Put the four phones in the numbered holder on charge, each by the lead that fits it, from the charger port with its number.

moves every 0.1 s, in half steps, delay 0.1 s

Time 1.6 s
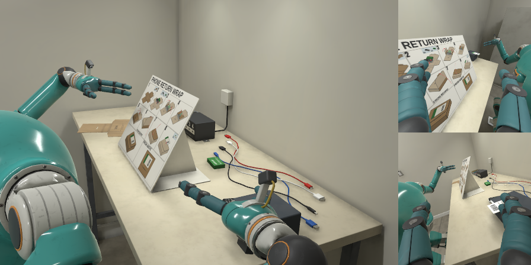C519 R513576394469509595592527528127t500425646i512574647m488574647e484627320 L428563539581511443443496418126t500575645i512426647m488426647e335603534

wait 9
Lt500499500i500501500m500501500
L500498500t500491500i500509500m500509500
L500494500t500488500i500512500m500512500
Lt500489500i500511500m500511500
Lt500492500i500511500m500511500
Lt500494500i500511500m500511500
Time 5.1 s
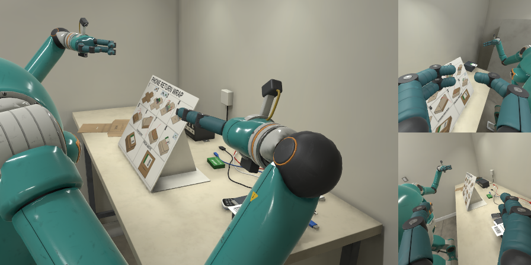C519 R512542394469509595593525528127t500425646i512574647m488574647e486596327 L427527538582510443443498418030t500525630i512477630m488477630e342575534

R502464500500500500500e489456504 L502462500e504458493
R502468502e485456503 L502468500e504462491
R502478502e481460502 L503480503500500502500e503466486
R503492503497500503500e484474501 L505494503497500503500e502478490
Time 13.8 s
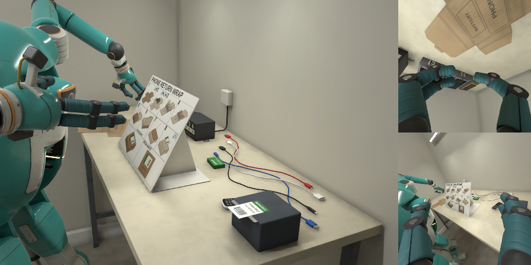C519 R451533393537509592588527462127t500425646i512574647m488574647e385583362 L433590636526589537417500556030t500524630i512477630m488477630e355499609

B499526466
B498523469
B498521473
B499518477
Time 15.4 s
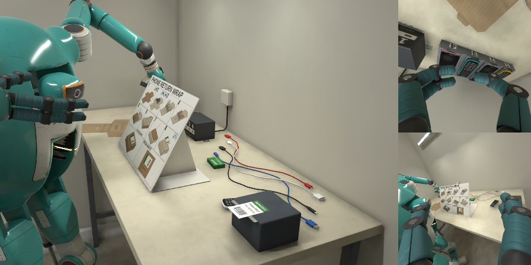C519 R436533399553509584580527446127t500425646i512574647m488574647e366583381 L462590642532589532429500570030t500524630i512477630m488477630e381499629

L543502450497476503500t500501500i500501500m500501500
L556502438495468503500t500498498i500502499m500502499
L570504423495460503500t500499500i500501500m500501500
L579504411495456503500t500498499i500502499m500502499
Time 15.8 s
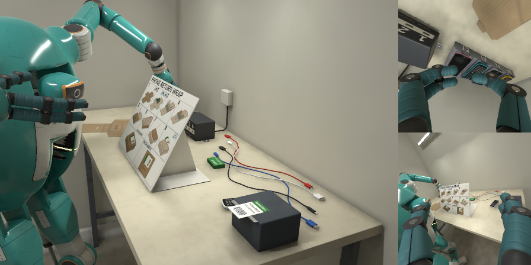C519 R436533399553509584580527446127t500425646i512574647m488574647e366583381 L471590631525590535418501557023t500521629i512481630m488481630e396500631

L583504401493452505500t500495498i500505498m500505498
L579506398489448504500t500499500i500501500m500501500
L576508396487448501500t500497500i500502500m500502500
L572512395485446501500t500501502i500498502m500498502e618512437
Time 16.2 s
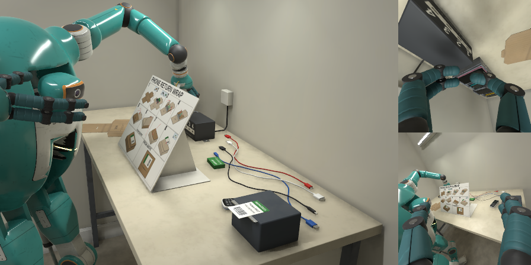C519 R437533399553509584580527446127t500425646i512574647m488574647e366583381 L489591610509593535403501523016t500517628i512484629m488484629e427504626

L568516392486448499500e605510431
L567518390486450499500
L559528390486456499500t500501500
L552538391486466497500
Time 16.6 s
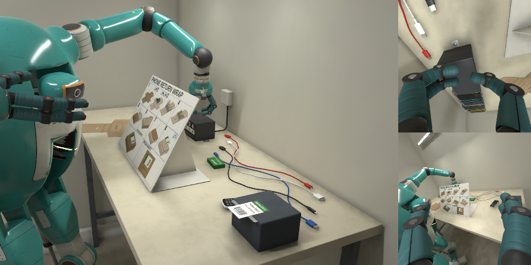C519 R436533399553509584580527446127t500425646i512574647m488574647e366583381 L504594586496597525401501483018t500518630i512483631m488483631e451508611

L547544394489474496500
L541550396491482496500e555534426
L534548407493488496500
L529540422495490497500
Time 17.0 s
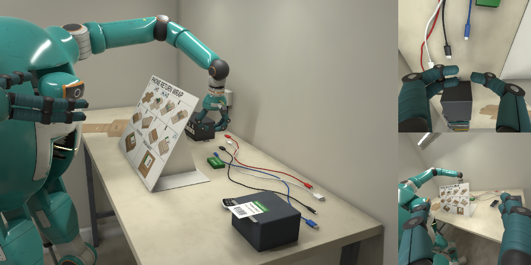C519 R436533399553509584580527446127t500425646i512574647m488574647e366583381 L515604562493599516407500463019t500518629i512483631m488483631e466516595

L521534441497492497500
L514524456497494497500
L507512477
hold
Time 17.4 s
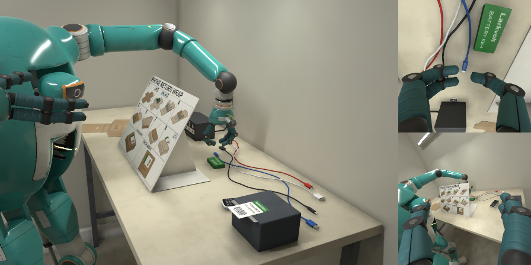C519 R436533399553509584580527446127t500425646i512574647m488574647e366583381 L520611548494599512410500456019t500518629i512483631m488483631e472522584

L500500500
hold
L500502502500502500500
L498514508503510503500
L496528511507520504500
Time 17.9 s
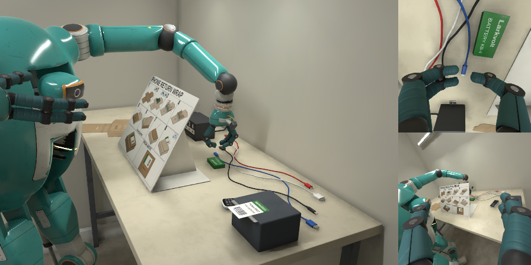C519 R436533399553509584580527446127t500425646i512574647m488574647e366583381 L520612547495599512410500457019t500518629i512483631m488483631e472523583

L493534513507522504500
L496530511506518501500
L497524505504510501500
L498520502
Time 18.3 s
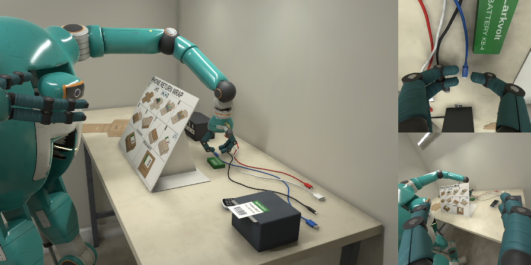C519 R436533399553509584580527446127t500425646i512574647m488574647e366583381 L519618550494598518405500470019t500518629i512483631m488483631e473526581

hold
L500504500
L500500500
hold
L500500500
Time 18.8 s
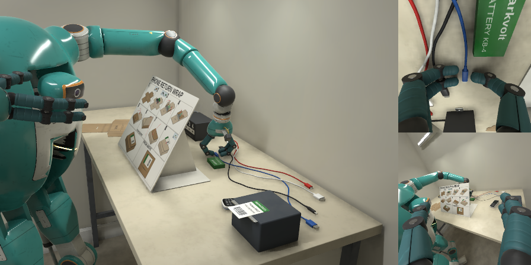C519 R436533399553509584580527446127t500425646i512574647m488574647e366583381 L519621550494598519404500471019t500518629i512483631m488483631e473528581

hold
L500502500502502500500
L500504500
L500504500500500500500
L500500500i500499500
hold
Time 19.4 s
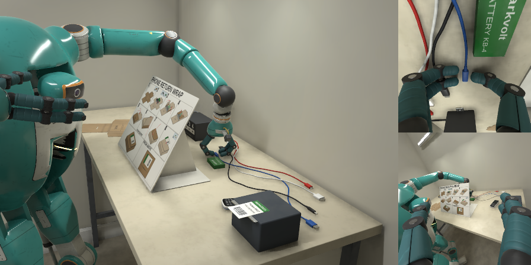C519 R436533399553509584580527446127t500425646i512574647m488574647e366583381 L519621550494598519404500472018t500518629i512483630m488483631e473528580

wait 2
Li500499501
Li500500501
L500500498
L501500496
L501500494
hold
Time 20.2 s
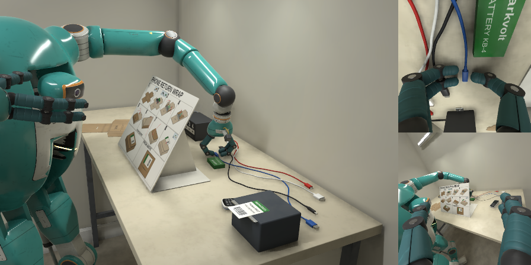C519 R436533399553509584580527446127t500425646i512574647m488574647e366583381 L519621550494598519404500472019t500518629i512483631m488483631e473528580

hold
Lt500496500i500504500m500505500
Lt500495500i500505500
Li500505500m500505500
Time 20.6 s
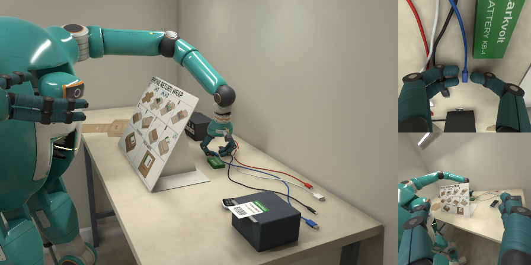C519 R436533399553509584580527446127t500425646i512574647m488574647e366583381 L519621549494598519404500472015t500517629i512484631m488485631e473528580

Lt500497500i500505500m500506500
Lt500497500i500505500m500505500
L500500498t500497500i500505500m500506500
Lt500496500i500505500m500503500
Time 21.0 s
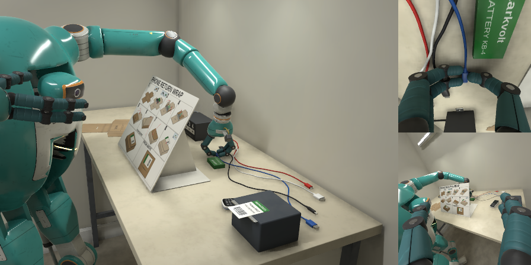C519 R436533399553509584580527446127t500425646i512574647m488574647e366583381 L519621549494598519404500472005t500513630i512490631m488490631e473528580

Lt500500499i500500499m500502499
Lt500497498i500503498m500505497
Lt500494496i500505497m500507496
Lt500492496m500508496
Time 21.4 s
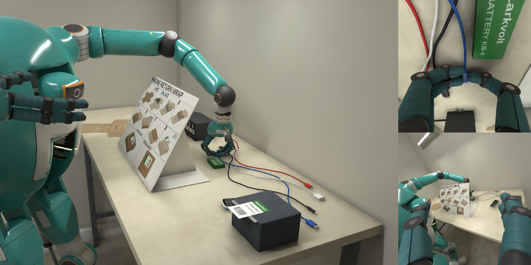C519 R436533399553509584580527446127t500425646i512574647m488574647e365583381 L519621549494598519404500472003t500512630i512493630m488491632e473528580

hold
Li500504498
hold
hold
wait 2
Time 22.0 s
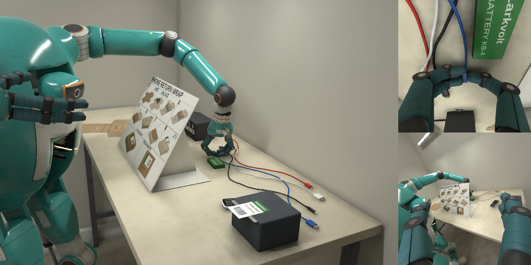C519 R436533399553509584580527446127t500425646i512574647m488574647e366583381 L519621549494598519404500472002t500512630i512494630m488491632e473528580

hold
hold
L500488502
L501472504
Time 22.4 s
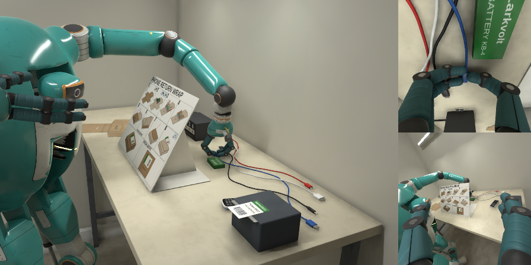C519 R436533399553509584580527446127t500425646i512574647m488574647e366583381 L519621549494598519404500472002t500512630i512494630m488490632e473528580

L507456508502502500500
L511446517506506501500
L531440529508516502500
L555446540508526502500
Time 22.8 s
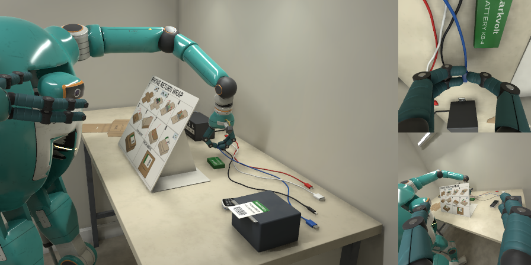C519 R436533399553509584580527446127t500425646i512574647m488574647e366583381 L521612551495598521403500474002t500512630i512494630m488490632e473523582

L574474545508534502500
L581504542506538501500
L570524527504536501500
L553532509500532500500
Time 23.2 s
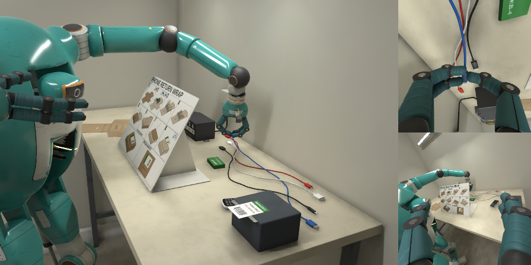C519 R436533399553509584580527446127t500425646i512574647m488574647e365583381 L535605561499596527400500498002t500512630i512494630m488490632e474524577

L536540493498526500500
L526544483496522499500
L518542481496516499500
L511536486496510499500
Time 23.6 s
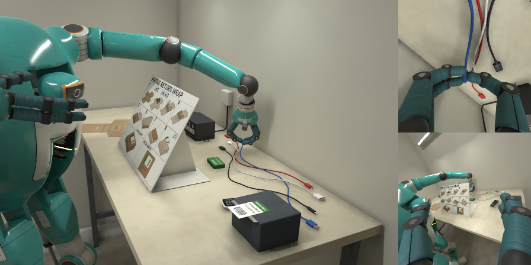C519 R436533399553509584580527446127t500425646i512574647m488574647e366583381 L544613560504596526402499518002t500512630i512494630m488490632e476533569

L508528491496506499500
L503524495498504500500
L501514496
hold
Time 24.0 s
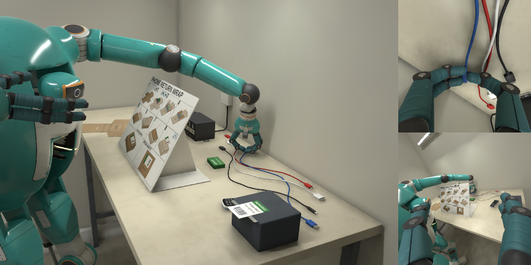C519 R436533399553509584580527446127t500425646i512574647m488574647e366583381 L546620558505597524403500524002t500512630i512494630m488490632e476539564

hold
hold
Lt500496497i500500499m500505496
Lt500502499i500493500m500498497
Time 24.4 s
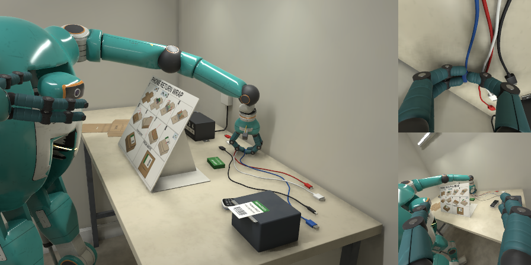C519 R436533399553509584580527446127t500425646i512574647m488574647e366583381 L546620558506597524403500524002t500512630i512495630m488490632e475539564

Lt500506500i500489501m500493499
Lt500507500i500489501m500492499
Li500493501
Lt500502500m500497500
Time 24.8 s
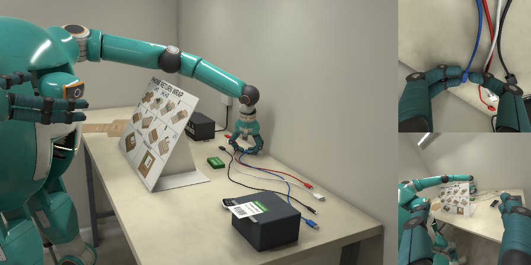C519 R436533399553509584580527446127t500425646i512574647m488574647e366583381 L546620558506597524403500524014t500517630i512486630m488485631e475540564

Li500497501
L502498500
L502488500
L500474498t500502500i500497500m500497500e502474509
L500460500i500498500e503464515
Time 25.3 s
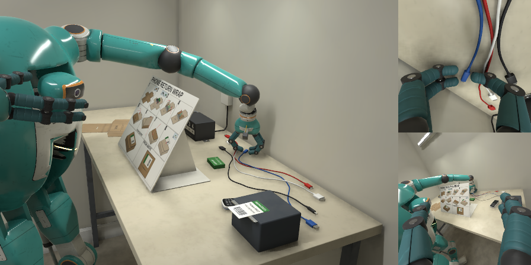C519 R436533399553509584580527446127t500425646i512574647m488574647e366583381 L547619558506597524403500524020t500519630i512481631m488483630e476539564

L498456502498496500500t500502500m500498500e500464520
L482464506496482499500
L463476510494464501500
L448490513492448500500
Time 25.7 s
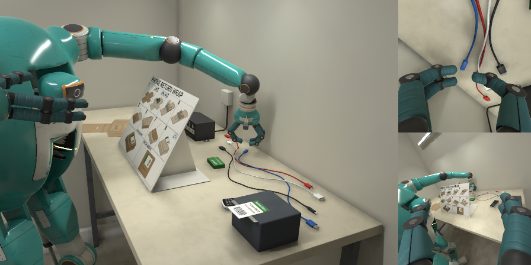C519 R436533399553509584580527446127t500425646i512574647m488574647e366583381 L545611558505597523402501518024t500521629i512480631m488480631e476531570

L444500514492440500500
L446504515492444500500
L452504514492452500500
L463502510494462501500e486484536
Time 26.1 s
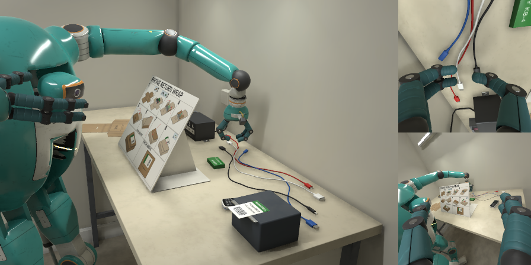C519 R436533399553509584580527446127t500425646i512574647m488574647e366583381 L533610561497599516403501478024t500521629i512480631m488480631e472526582

L472502506496472501500e491486523
L485500503498484500500
hold
hold
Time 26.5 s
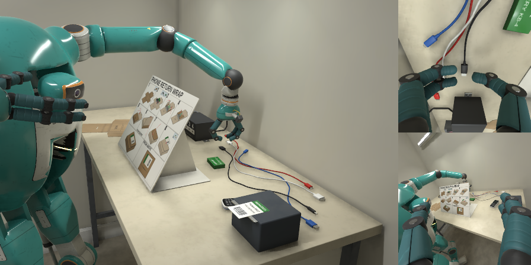C519 R436533399553509584580527446127t500425646i512574647m488574647e366583381 L527611563495599512410500457024t500521629i512480631m488480631e470523589

hold
L499514504501502504500
L498528508501502506500
L498532508501500506500
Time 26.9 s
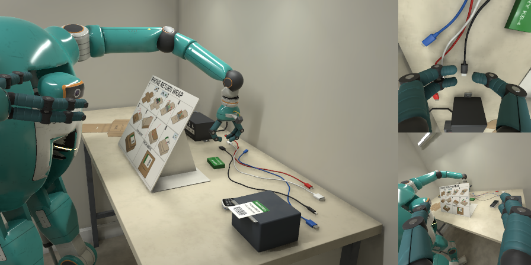C519 R436533399553509584580527446127t500425646i512574647m488574647e366583381 L526613563493599512410499457024t500521629i512480631m488480631e470524588

L498530508501500504500
L497526503
L500522502500502502500
L500518500
